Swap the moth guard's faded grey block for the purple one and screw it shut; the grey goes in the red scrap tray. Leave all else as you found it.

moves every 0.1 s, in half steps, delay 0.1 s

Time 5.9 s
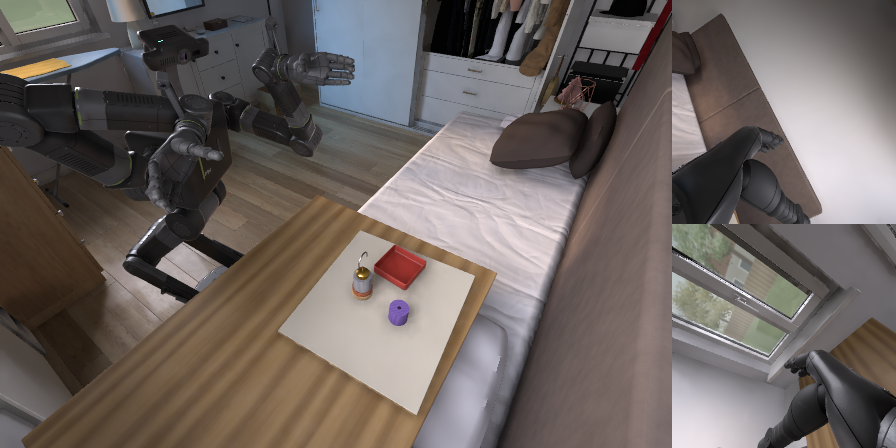C543 R432576373568498426429524434096t515488623i521606624m504606625r487607622l472604602e353554395 L489562456532484407405496469096t515512623i521394624m504394625r487393622l472396602e464642518

R502458503e503452501 L501460502e462476462
R504460502e504452500 L503462501499500503500e459478457
R504470502501500502500e509454499 L504472502e455484458
R504482502e510468496 L504486502e456498457
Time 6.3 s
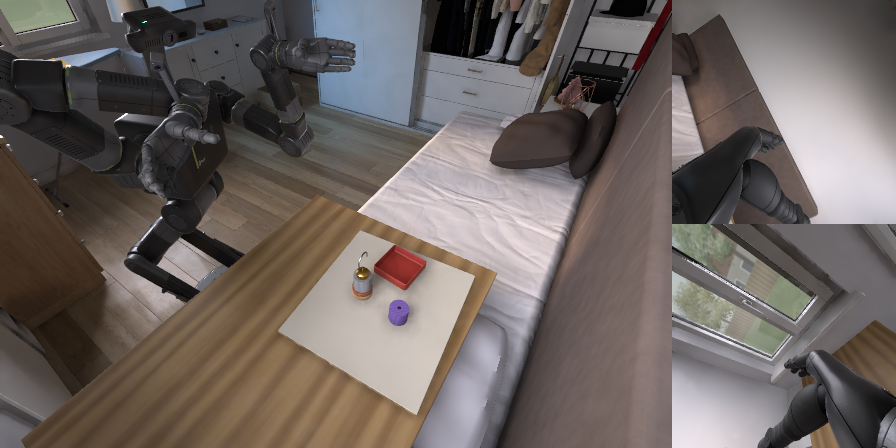C543 R433569372568498426429524434096t515488623i521606624m504606625r487607622l472604602e355544395 L490554456532485406405495469096t515512623i521394624m504394625r487393622l472396602e456638510

R504494502 L504496502e470506467
L504500502
hold
hold
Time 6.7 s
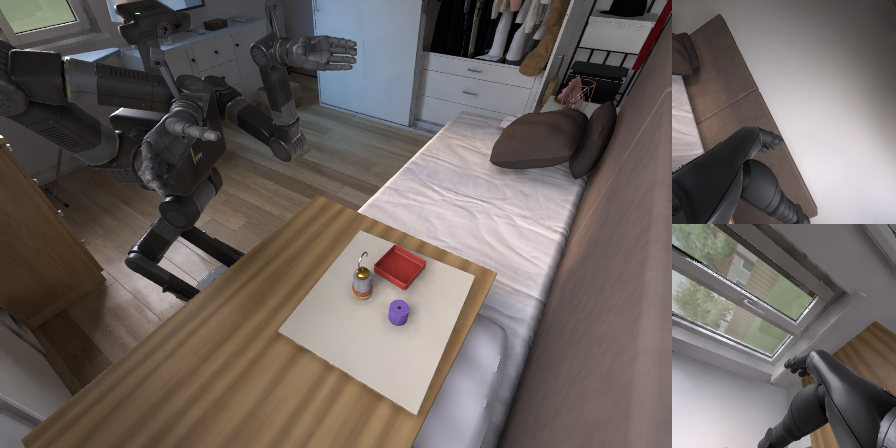C543 R434569372568499426429524434096t515488623i521606624m504606625r487607622l472604602e356542395 L491554456532484407405495469096t515512623i521394624m504394625r487393622l472396602e452639506

hold
hold
R498500501502500499500
R500508496506498499500
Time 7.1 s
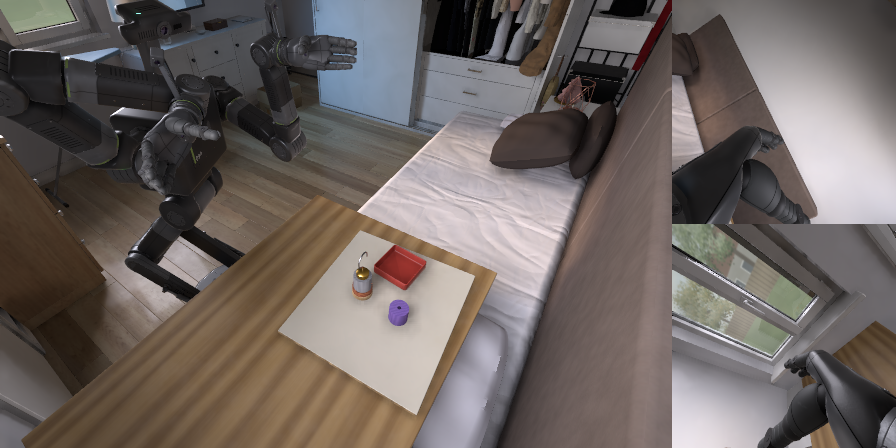C543 R433569372568499426429524434096t515488623i521606624m504606625r487607622l472604602e356542395 L491554456532484407405495468096t515512623i521394624m504394625r487393622l472396602e452639506

R500518488513498494500e488508489
R498528482522498491500e483512485
R499538479531498485500e481518477
R501552476539498483500e477528467
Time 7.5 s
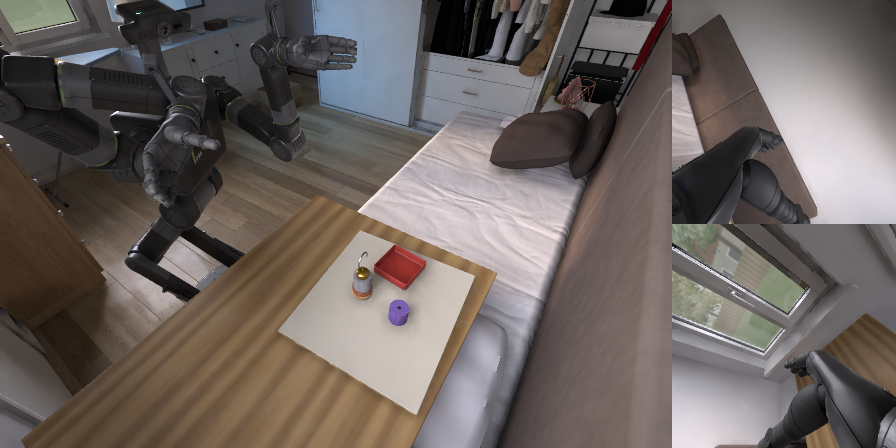C543 R434575369569505428432539438096t515488623i521606624m504606625r487607622l472604602e353545391 L491554456532484407405495468096t515512623i521394624m504394625r487393622l472396602e452639506

R504564476546498478500e475534464
R509572480554498473500e472540459
R511580488561498469500e470546455
R518588498570500465500e469556451
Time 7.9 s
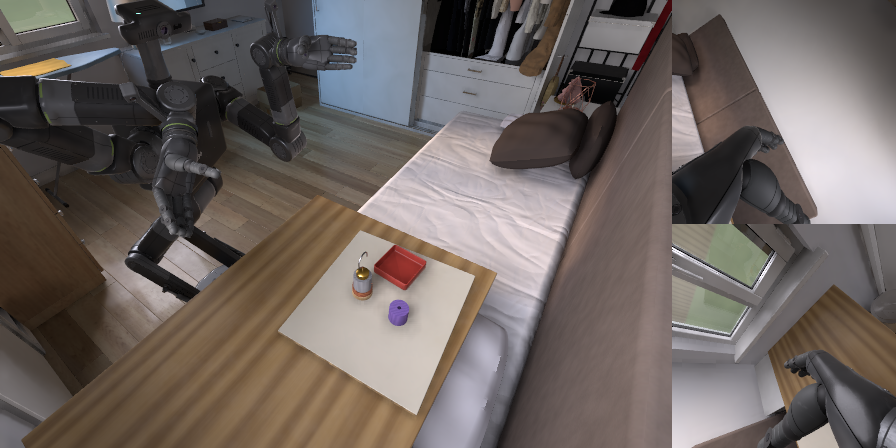C543 R435591364572518433443570457096t515488623i521606624m504606625r487607622l472604602e347552383 L491554456532484407405495469096t515512623i521394624m504394625r487393622l472396602e452639506

R524592511577502461500e471566447
R533588526584504457500e475572445
R541582543592506454500e478580446
R549572559598508453500e485588446
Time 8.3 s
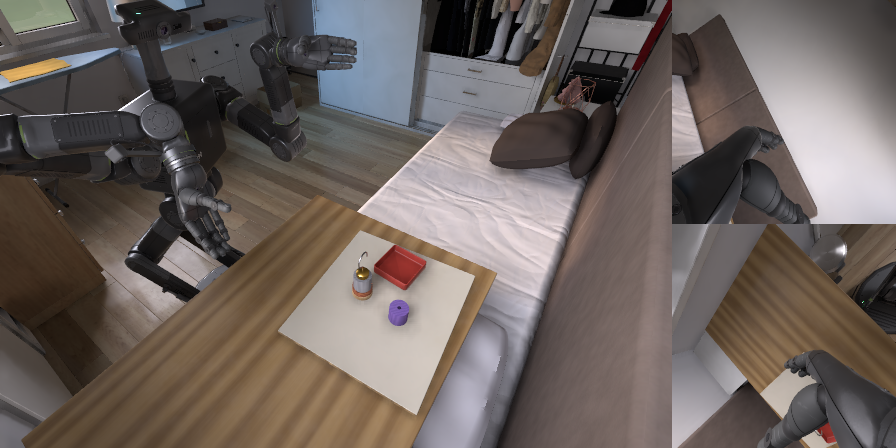C543 R442610369578531446469595510096t515488623i521606624m504606625r487607622l472604602e343566372 L491554456532484407405495469096t515512623i521394624m504394625r487393622l472396602e452639506

R558560574607510452500e493598448
R567540583612514453500e501604450
R571520590619516456500e513610454
R574498591624516460500e524612459
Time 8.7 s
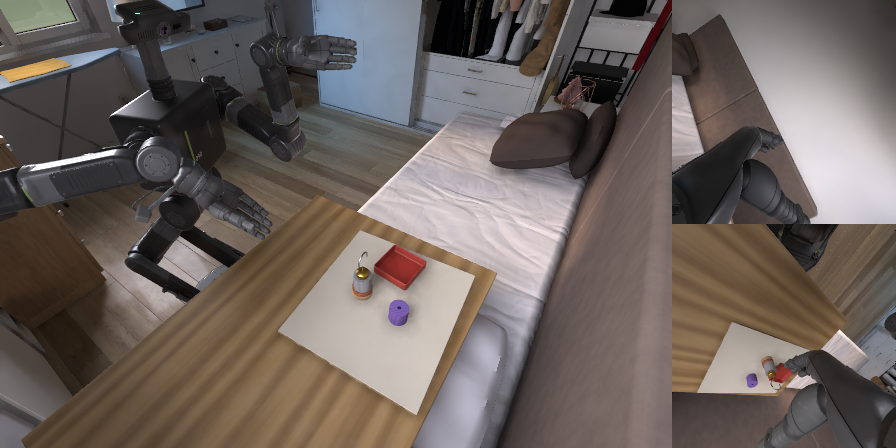C543 R455620385585539466502563577096t515488623i521606624m504606625r488607622l472604602e343586362 L491554456532484407405495468096t515512623i521394624m504394625r487393622l472396602e452639506

R576478587630516466500e534614464
R576462580631516472500e546610471
R576450573633516478500
R576446561632516485500
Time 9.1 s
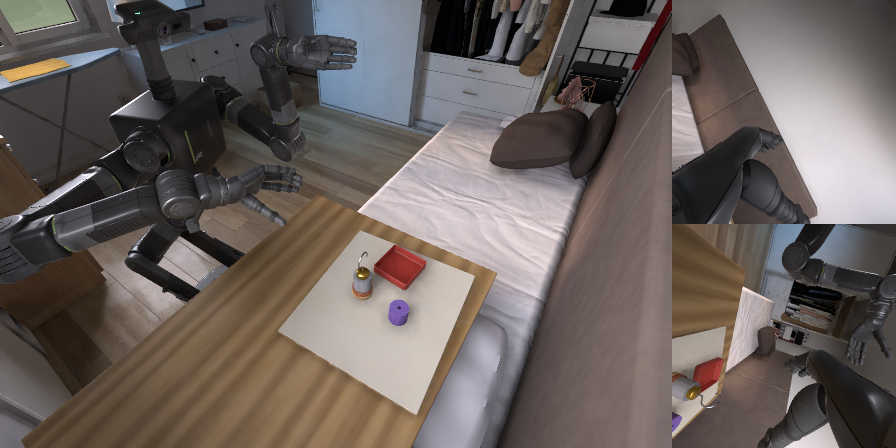C543 R470613402591540493518475595096t515488623i521606624m504606625r488607622l472604602e352608356 L491554456532484407405495468096t515512623i521394624m504394625r487393622l472396602e452639506

R577450551632512495500
R577456544629510502500
R579466543625508507500e597574512
R577482544617508514500e603572521
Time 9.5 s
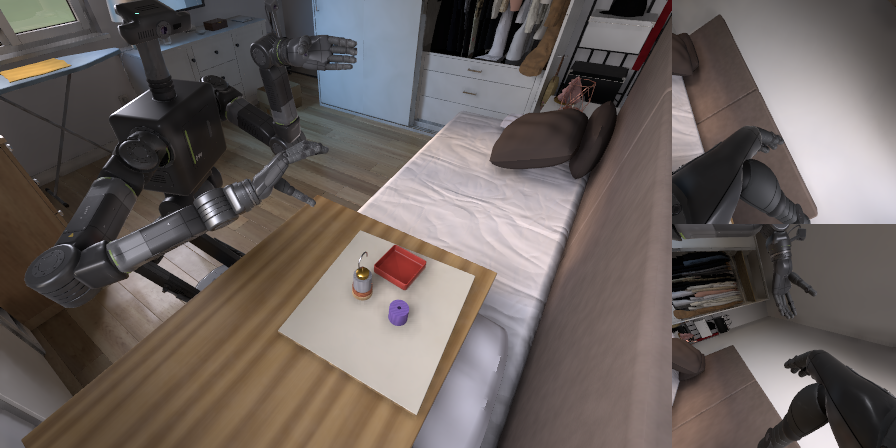C543 R486605412592534522525410536096t515488623i521606624m504606625r488607622l472604602e369625357 L491554456532484407405495468096t515512623i521394624m504394625r487393622l472396602e452639506

R576502546610506521500e604566529
R571514552603504525500e602548535
R566526560592504527500e597534538
R559538572584504532500e599526544
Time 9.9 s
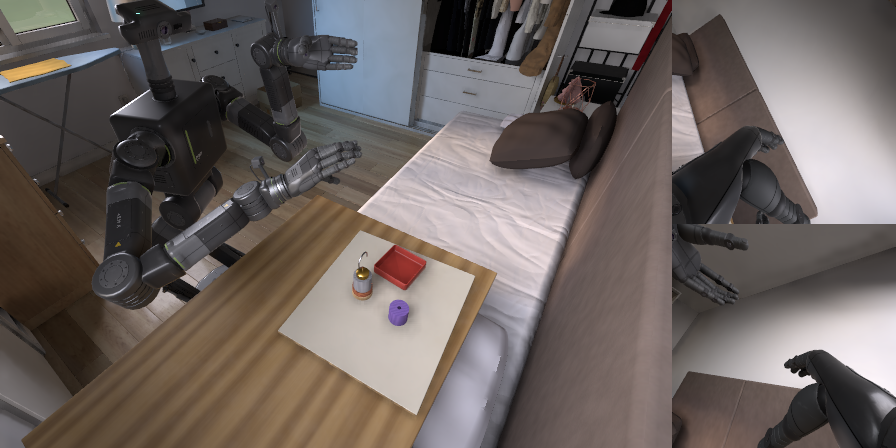C543 R501608423587526542541415466096t515488623i521606624m504606625r488607622l472604602e391635363 L491554456532484407405495468096t515512623i521394624m504394625r487393622l472396602e452639506

R552544579572506535500e595516549
R542552585561506537500e589506551
R531554587553508535500e584498551
R518554585543508534500e577494551
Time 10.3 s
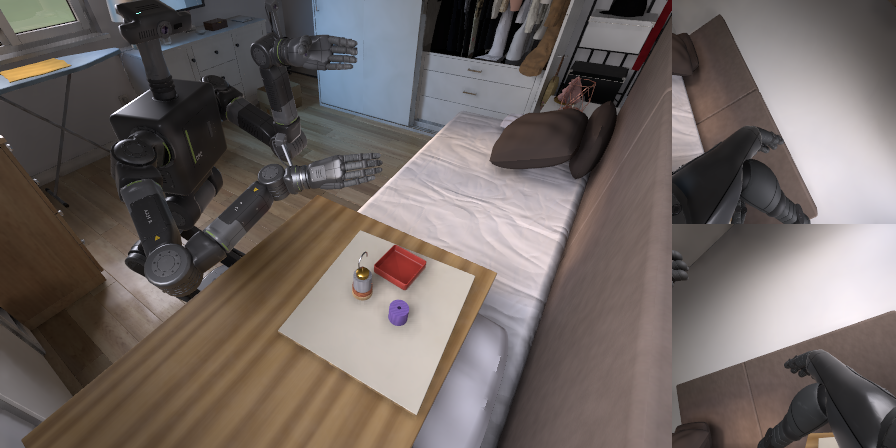C543 R510618440583525550556452432096t515488623i521606624m504606625r488607622l472604602e409638374 L491554456532484407405495468096t515512623i521394624m504394625r487393622l472396602e452639506

R511550581532510532500e567490550
R503546576526510531500e561484549
R495542567519510526500e552484545
R491540560515508524500e544486541
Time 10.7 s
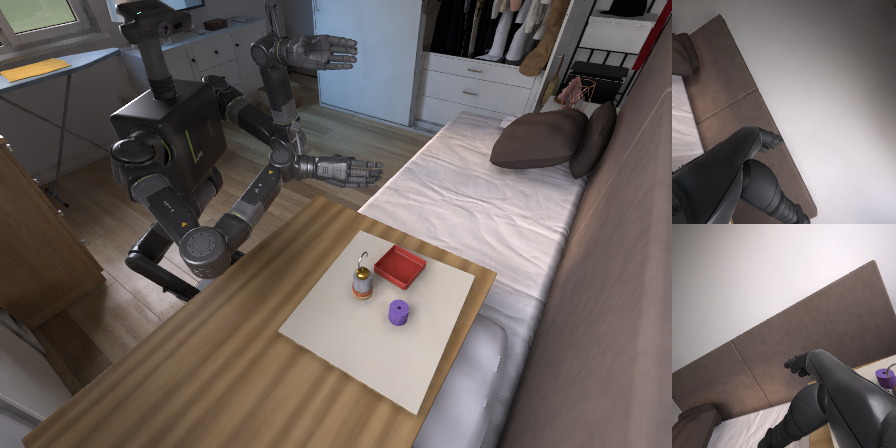C543 R512628453580531551558477422096t515488623i521606624m504606625r488607622l472604602e419636382 L491554456532484407405495468096t515512623i521394624m504394625r487393622l472396602e452638506

R490532549510508520500e537486536
R489526540506508517500e532486532
R490520532504506514500e524488527
R490514525504504510500e517490520
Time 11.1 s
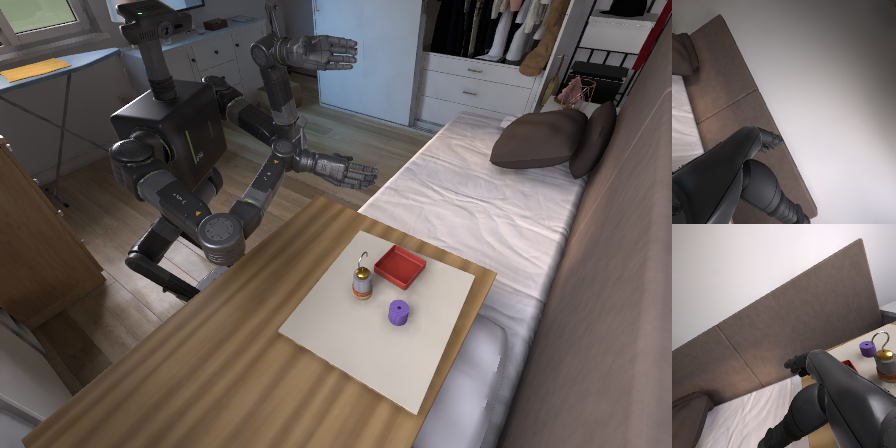C543 R510635463578539548555492417096t515488623i521606624m504606625r488607622l472604602e428633391 L491554456532484407405495468096t515512623i521394624m504394625r487393622l472396602e452639506

R492508517501502506500e510492512
R495502510
hold
hold
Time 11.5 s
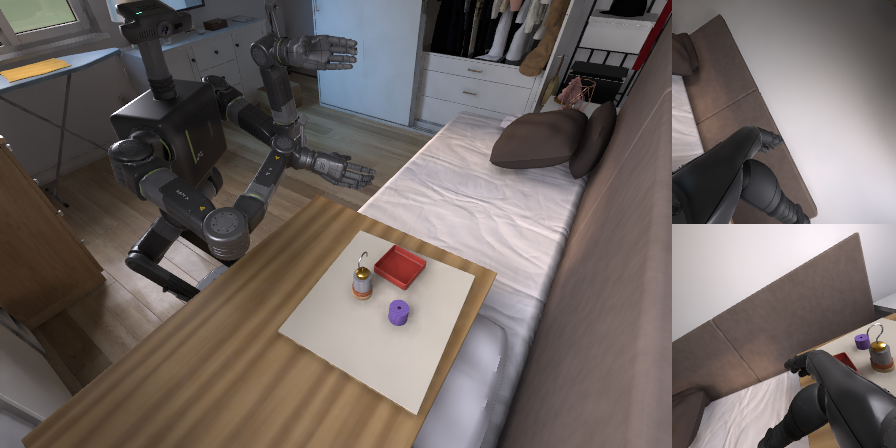C543 R509637465578541548555494416096t515488623i521606624m504606625r488607622l472604602e430632392 L491554456532484407405495468096t515512623i521394624m504394625r487393622l472396602e452639506

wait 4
R497496502
hold
R498496504
hold
hold
Rt500502501i500498501m500498500r500498500l500499501 L500504504507500500500t500498501i500502501m500502500r500502500l500501501e510496512
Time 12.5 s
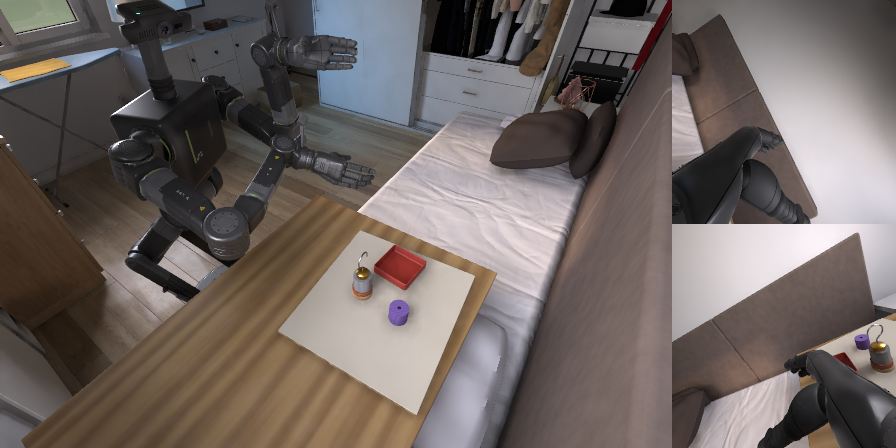C543 R509637465578541548555494416096t515488623i521606624m504606625r488607622l472604602e430632392 L491554456532484407405495468096t515512623i521394624m504394625r487393622l472396602e452639506

Rt500507501i500493501m500492500r500492500l500495503 L505512508514500500500t500493501i500507501m500508500r500508500l500505503e522492531
Rt500511501i500489501m500488500r500488500l500492504 L513524513526500500500t500489501i500511501m500512500r500512500l500508504e538486561
Rt500512500i500487500m500488500r500488500l500492504 L520536516537502498500t500487500i500513500m500512500r500512500l501508504e548478588
Rt500505501i500499500m500499500r500495500 L528552522548504498500t500495501i500501500m500501500r500505500e552470614
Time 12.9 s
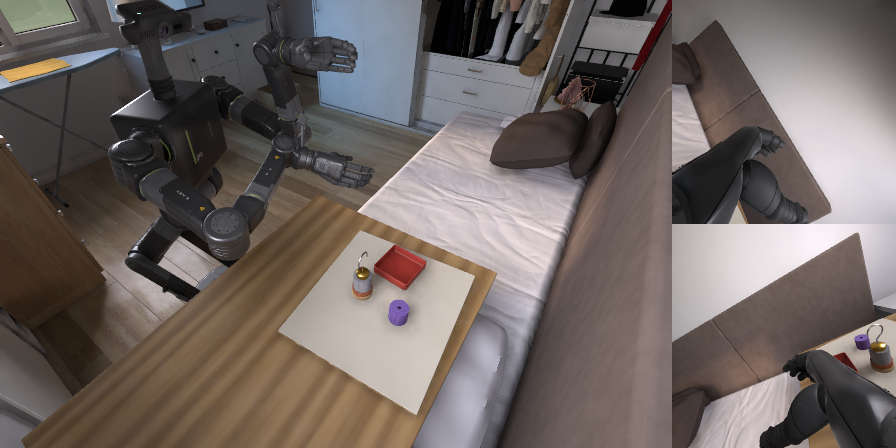C543 R509637465578541548555494416080t515499624i521593626m504594625r488595622l472597606e430632392 L493560457532500405405501468079t515500624i521407626m504406625r488405622l472403606e459636517

R498498501500502500500t500520501i500491501m500495500r500495500l501495502 L537568524558504499500t500481501i500509501m500505500r500505500l500505502e550462632
Rt500503500i500497500r500497500l501499500 L543580527561506499500t500497500i500503500l500501500e538458636
Rt501514499i500492500l500498501 L547588530558508499500t500485499i500508500l500502501e522468618
Rt500493499i500503499 L548594531557510500500t500506499i500497499e509486589
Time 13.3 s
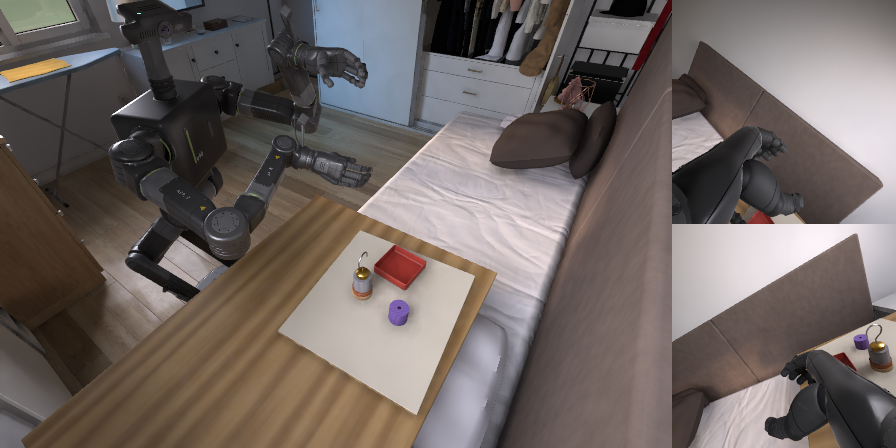C543 R509637465578541547554494416063t515510625i521587626m504590625r488590622l473593608e430632392 L502577462529538412404513475063t515489625i521413626m504410625r488410622l472407608e466628542

Ri500502499 L548598527557512500500i500498499
Ri500502500 L548600524555514501500
Rt500497500 L548600524552514500500
L548600524550516501500
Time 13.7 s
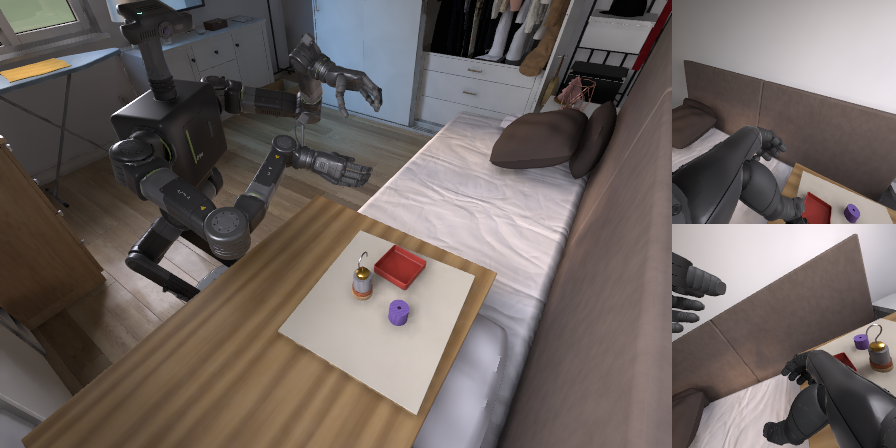C543 R509637465578541547554494416070t515504625i521589626m504590625r488590622l472592608e430632392 L512599468521569431403520490069t515495624i521411625m504410625r488410622l473408608e466629553

L545600523552520503500t500501500
L543602520554522504500
L541600517556524503500
L536594513557526504500
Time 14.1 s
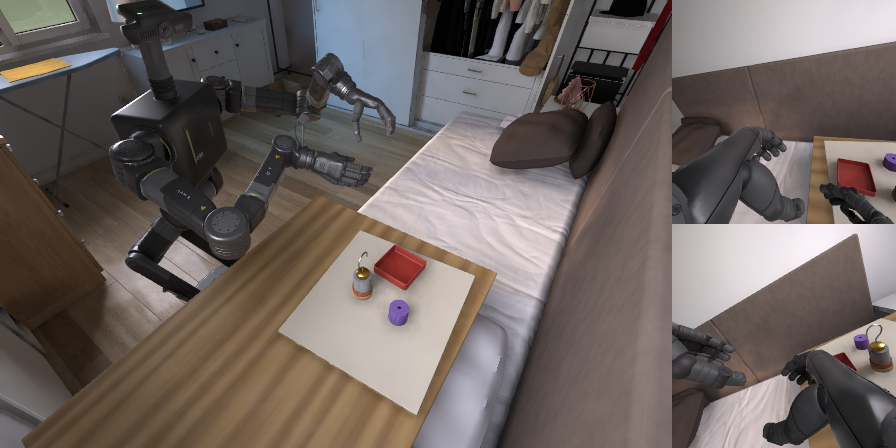C543 R509637465578541547554494416070t515504625i521589626m504590625r488590622l472592608e430632392 L522622474510591459402517513070t515496624i521411625m504410625r488410622l473408608e466629555

L531586511555528505500e507474481
L523568507549526507500
L515552505539522506500
R497498502 L506534501528516504500
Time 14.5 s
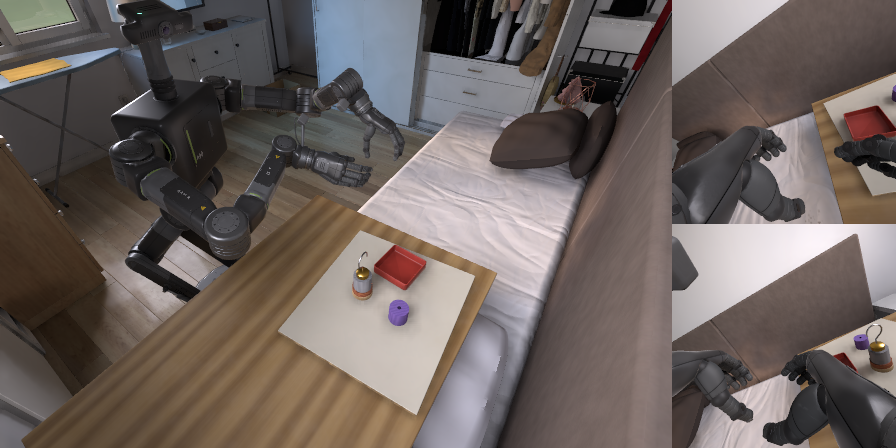C543 R509637465578541547554494416070t515504625i521589626m504590625r488590622l472592608e430632392 L527636476502599489406505532070t515496624i521411625m504410625r488410622l473408608e467625552

L503520501517510501500
L500506500509506499500
hold
hold
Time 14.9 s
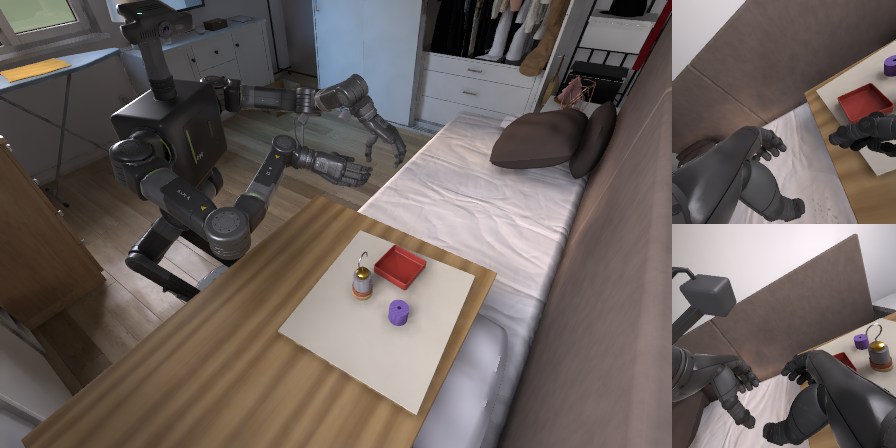C543 R509637465578541547554494416070t515504625i521589626m504590625r488590622l472592608e430632393 L527640477500600500408500539070t515496624i521411625m504410625r488410622l473408608e467623549

hold
hold
L497496502
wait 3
B501500497
B502501487
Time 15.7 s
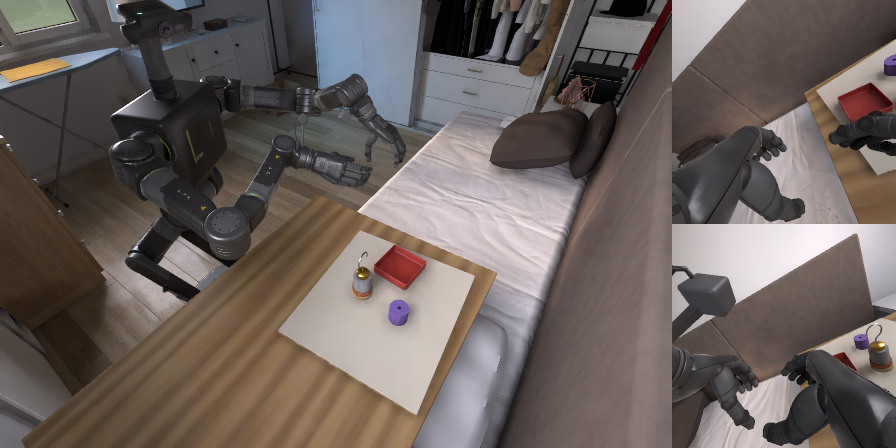C543 R509637465578541547554494416070t515504625i521589626m504590625r488590622l472592608e430632392 L527640477500600500408500539070t515496624i521411625m504410625r488410622l473408608e468623549

B504502474
B506502460
B509502448
B510503439
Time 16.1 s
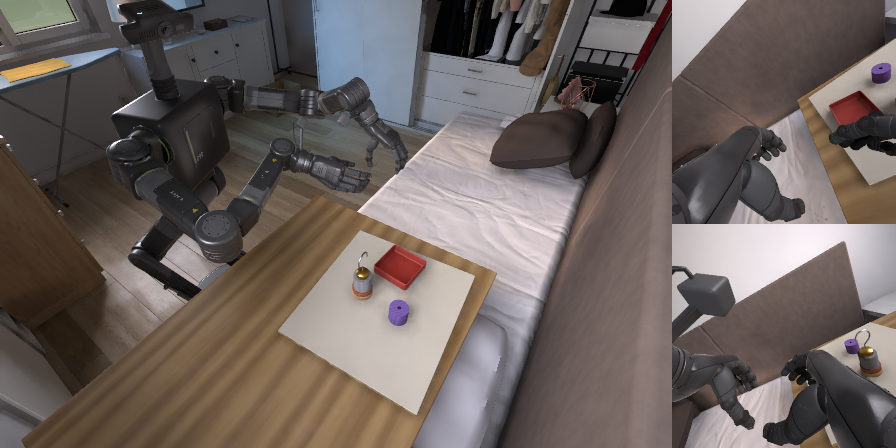C543 R508637453582541540546494411070t515504625i521589626m504590625r488590622l472592608e421632386 L527640463500600500412500548070t515496624i521411625m504410625r488410622l473408608e476623537

B511503432
B512503429
L496496500500500500500 B513503426
B512504428
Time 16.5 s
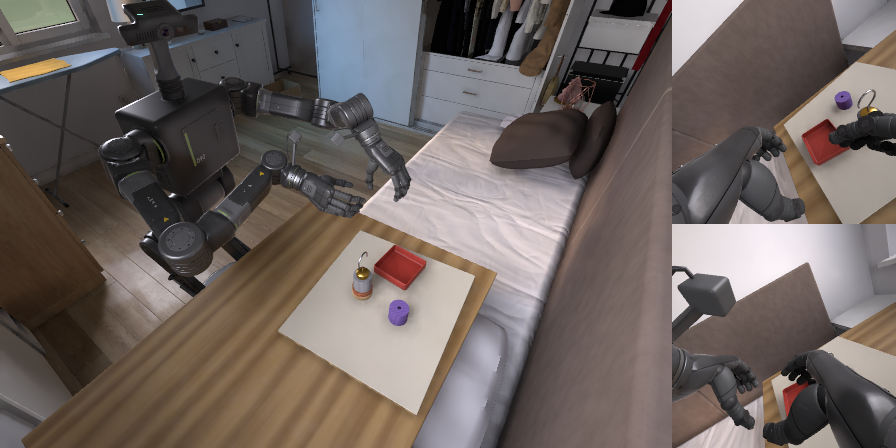C543 R501637425589541522526494404070t515504625i521589626m504590625r488590622l472592608e402632378 L523640430500600500424500565070t515496624i521411625m504410625r488410622l473408608e488623513

B511503433
B510503440
B508502450
B506502460
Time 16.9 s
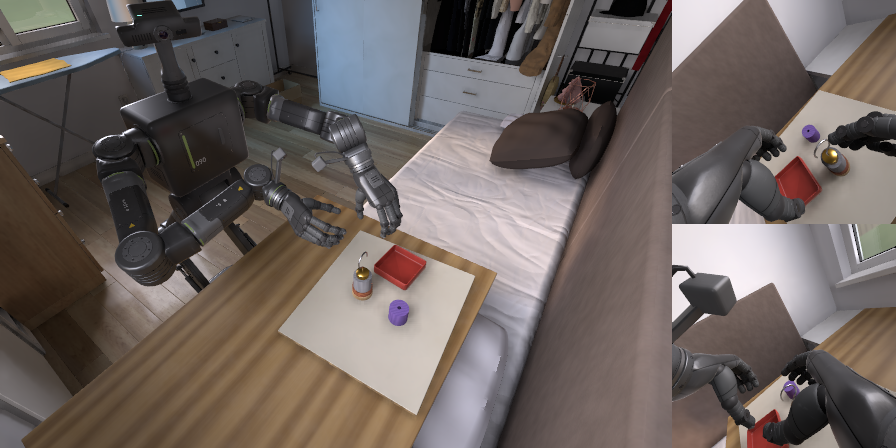C543 R490637400591541504507494400070t515504625i521589626m504590625r488590622l472592608e385632374 L512640401500600500438500579070t515496624i521411625m504410625r488410622l473408608e494623491

B505502473
R498498501498500501500 B502501487
hold
hold
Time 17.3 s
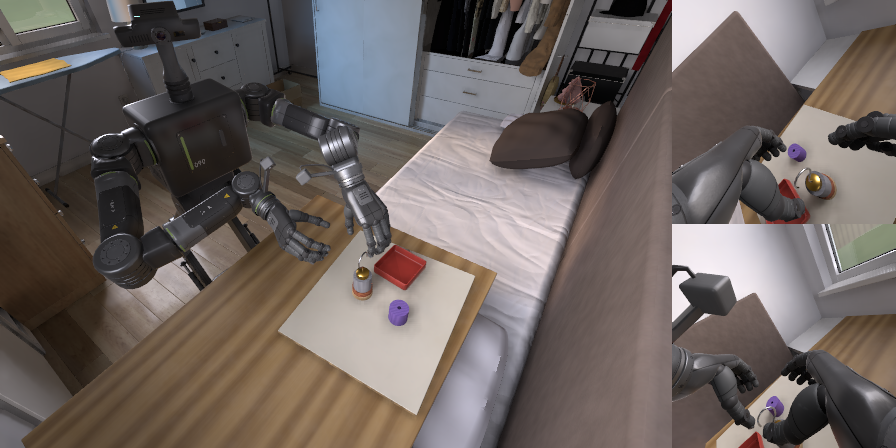C543 R485637392591541498500494400070t515504625i521589626m504590625r488590622l472592608e380632373 L507640392500600500444500583070t515496624i521411625m504410625r488410622l473408608e495623485

hold
hold
R503508501 L500506500t500499500i500503501m500501500r500501500l500501500
R504518502 L500514500500502500500t500495500i500506501m500505500r500505500l500505501
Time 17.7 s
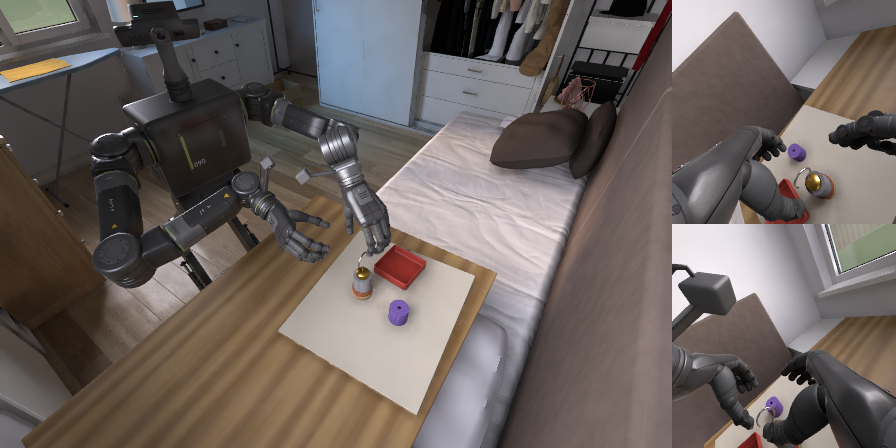C543 R485637392591541497500493400070t515504625i521589626m504590625r488590622l472592608e380632373 L507640392500600500444500583070t515496624i521411625m504410625r488410622l473408608e495623485

R507534503 L503528501500504500500l500505501
R510548501 L504538502500506500500t500496500i500503500m500504500r500504500
R513564501e497556518 L503550501500508500500t500491500i500504500m500502500
R515572502e496562524 L503560501500510500500t500499500i500500499
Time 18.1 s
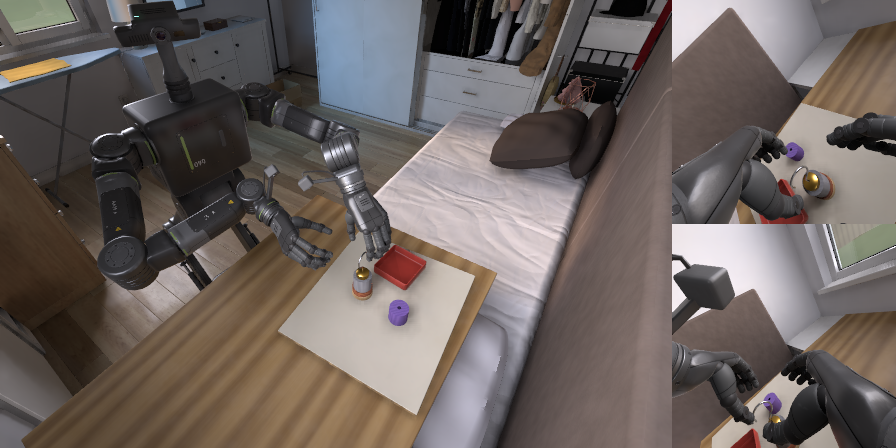C543 R487645392591541498500493400070t515504625i521589626m504590625r488590622l472592608e380639376 L508647392500600500446500584059t515490624i521417626m504416625r488415622l473413609e495628486

R515576502e495568529 L502562499500510500500t500492499i500504499m500503499
R516574499e495562529 L500558500498510501500t500503500i500498500m500501500
R517576501e494566535 L498556501498510501500
R519568500e498556534 L499546503499508498500
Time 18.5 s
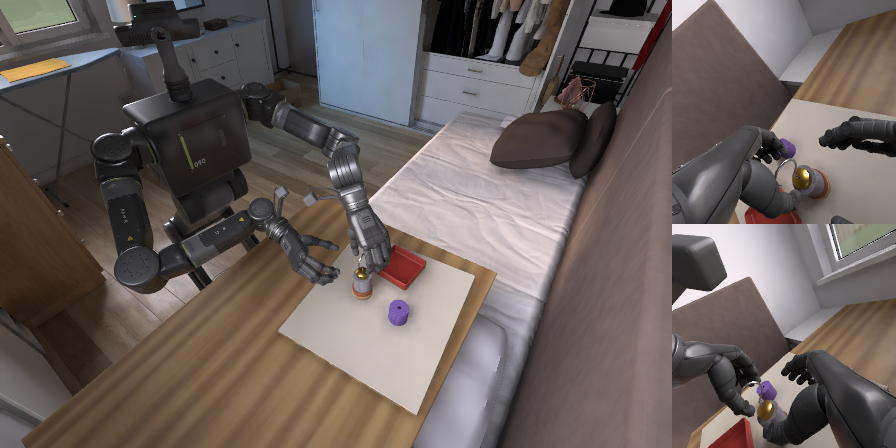C543 R491661392591541498500493400070t515504625i521589626m504590625r488590622l472592608e379652382 L508660392500600500453500588054t515486624i521418625m504417625r488416622l473414609e495635489

R523560502501498497500 L499534503499508498500
R529550501e512532530 L498526504500508500500
R536536501500500500500e522528536 L498514501
R540524501 L498508501500502500500
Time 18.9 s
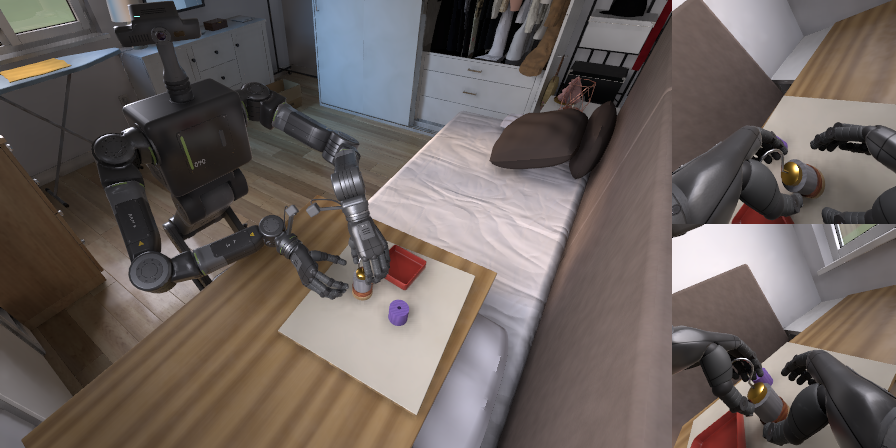C543 R497673392591540499501494400070t515504625i521589626m504590625r488590622l472592608e381660389 L508667392500600500458500591058t515489625i521416626m504417625r488416622l473414609e495637491

R540518501 L498502501500502500500
R538514500
R529510501
R522508501
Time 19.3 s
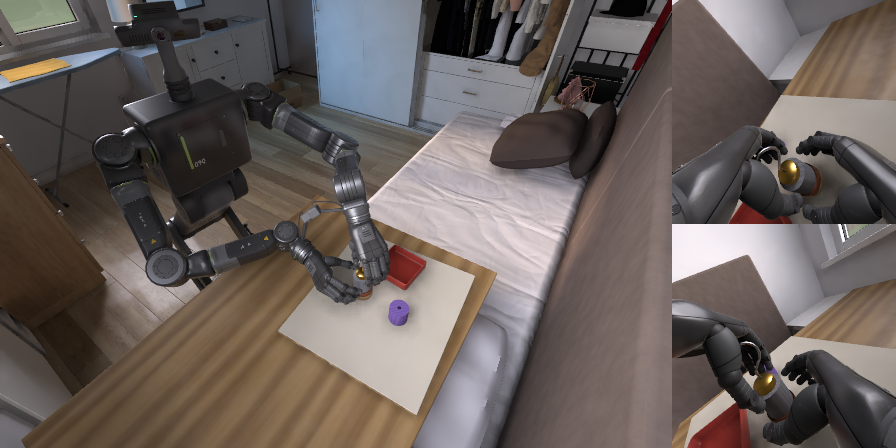C543 R505678392591541498501494400070t515504625i521589626m504590625r488590622l472592608e388661394 L508668392500600500459500591058t515489625i521416626m504417625r488416622l473414609e495638491

R514504500
R508500502
hold
hold
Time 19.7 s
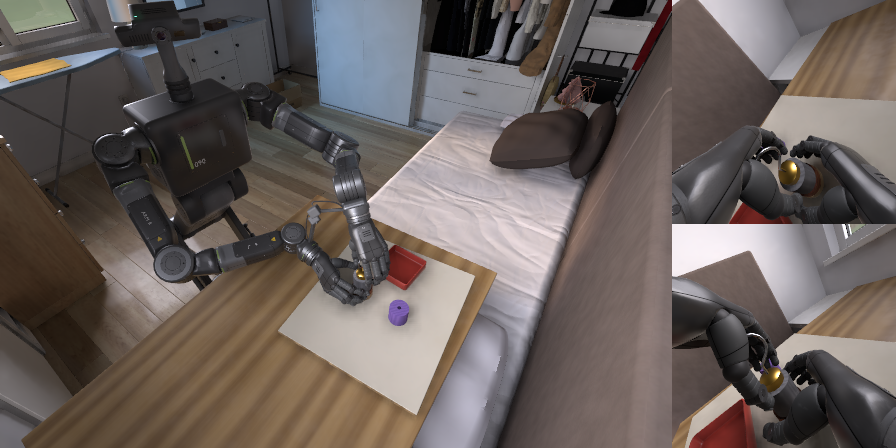C543 R508679392591541498501494400070t515504625i521589626m504590625r488590622l472592608e389661395 L508668392500600500459500591058t515489625i521416626m504417625r488416622l473414609e495638491

R497498499
hold
hold
R498498501
hold
R497498499
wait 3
Rt500504500i500496500m500494500r500495500l500495501 Lt500495500i500505500m500506500r500506500l500505500
Rt500510500i500490500m500489500r500489500l500489501 Lt500489500i500511500m500511500r500511500l500510500
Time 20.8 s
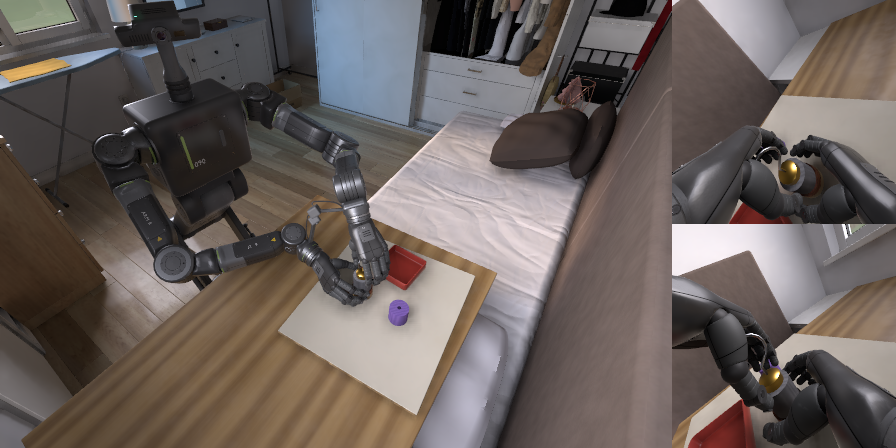C543 R508679392591541498501494400070t515504625i521589626m504590625r488590622l472592608e389661395 L508668392500600500459500591058t515489625i521416626m504417625r488416622l473414609e495638491

Rt500511500i500490500m500488500r500488500l500487500 Lt500489500i500512500m500512500r500512500l500511500
Rt500510500i500489500m500488500r500488500l500489500 Lt500489500i500512500m500512500r500512500l500510500
Rt500510500i500489500m500490500r500490500l500495500 Lt500490500i500506500m500505500r500505500l500510500
Rt500509500i500494500m500501500r500495500l500495500 Lt500501500i500506500m500499500r500505500l500504500
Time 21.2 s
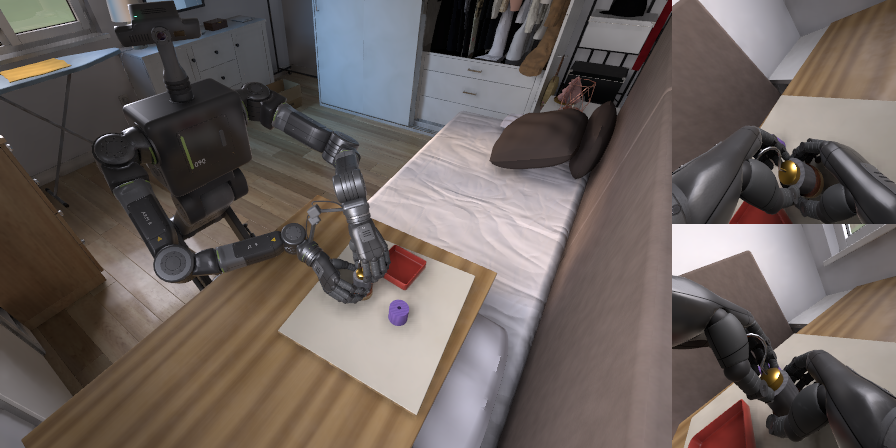C543 R508679392591541498501494400047t515515625i521578626m504577626r488577622l472577609e389661395 L508668392500600500459500591033t515478625i521430626m504430626r488429622l473426610e495638491

Rt500503499i500497499m500498499r500499500l500495500 Lt500494498i500503499m500503499r500505500l500505500
Rt501514497i500493498m500495498r500497499 Lt502483495i500509497m500506498
Rt502524494i500487497m500491498r500495499 Lt502480494i500510497m500506498
Rt502527493i499485497m500491498 Lm500506498
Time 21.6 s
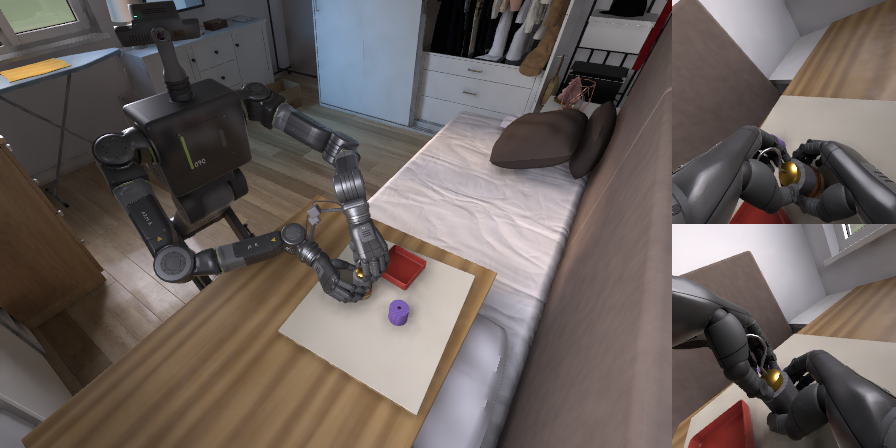C543 R508679391591541498501493400041t516518624i521573625m504574625r487574622l472571609e389661395 L508668392500600500459500591029t515476624i521433625m504431626r488436622l472434610e495638491

R497500502t501528493i499483496m500489498l500499500 L497498499500492500500t501482495i499511497m500509497r500502500l500502500
R495502503r501495499l500497500 L494496499500476500500
R495506503 L494496499500450500500
R495510503502500499500 L496496498500420500500t504479494i499512497m501510497
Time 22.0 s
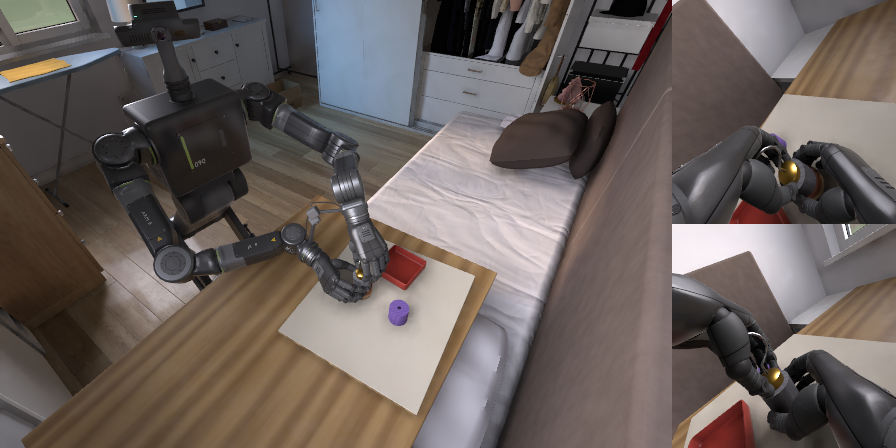C543 R508679392591541498501493400039t516519624i521573626m504574626r487574622l472569609e389661395 L508668392500600500449500586028t513475624i521433625m503430626r488438622l472436610e493638489

R497510502 L499496498500402500500t507476493i499513497m501511497
R496510500 L499494498502394499500t508473491i499513496m501512496e456482426
L499496498502390499500i499514495
L501496497502388499500
